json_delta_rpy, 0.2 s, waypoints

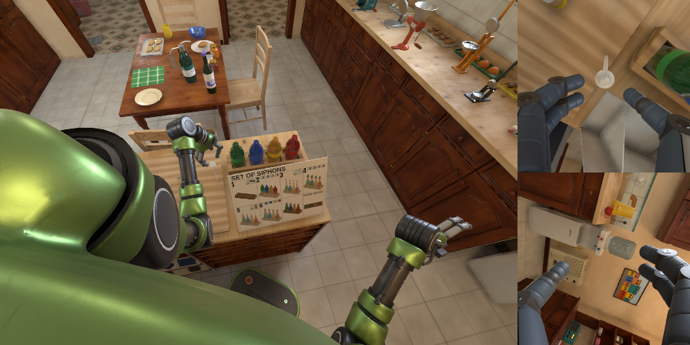R 514 -436 300, 64 -73 -24, 42 7 90, 80, tips 0 -49 146, 12 48 147, -12 48 147. L 466 455 214, -3 2 -100, 91 -41 -4, 44, tips 0 31 145, 12 -30 147, -12 -30 147. Base. Camera 95 32 934, 47 24 -85, 45 -89 0

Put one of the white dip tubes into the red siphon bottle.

{"right": {"position": {"x": 0.0, "y": -0.1, "z": -0.1}, "thumb": {"thumb_x": 0.0, "thumb_y": 0.6, "thumb_z": 0.0}, "index": {"index_x": 0.0, "index_y": 0.9, "index_z": -0.1}, "middle": {"middle_x": 0.0, "middle_y": 0.9, "middle_z": -0.1}}, "left": {"position": {"x": 0.6, "y": 1.4, "z": -9.8}, "grip": 0.28, "thumb": {"thumb_x": 0.0, "thumb_y": -4.0, "thumb_z": 1.0}, "index": {"index_x": 0.0, "index_y": 5.0, "index_z": 0.0}, "middle": {"middle_x": 0.0, "middle_y": 5.0, "middle_z": 0.0}}, "base": {"forward": -0.1, "left": 0.0, "turn_left": 0.0}}
